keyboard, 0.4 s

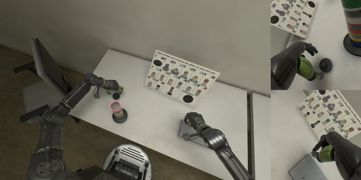R 301 733 143, 0 100 4, -7 -4 100, 0, tips 15 42 124, 17 53 125, 7 44 66, -10 40 59, -21 40 54. L -150 805 367, 0 100 0, -99 0 -16, 65, tips 15 -7 124, 24 -87 125, 6 -86 125, -10 -40 66, -21 -39 59. Base. Camera 877, 0 90 44, 100 0 0

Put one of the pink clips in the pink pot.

R> a88 r41 w17 i2 q16 thumb 0 -1 0 middle 0 0 -1 little -1 1 -2 L> a3 f24 w2 q2 x1
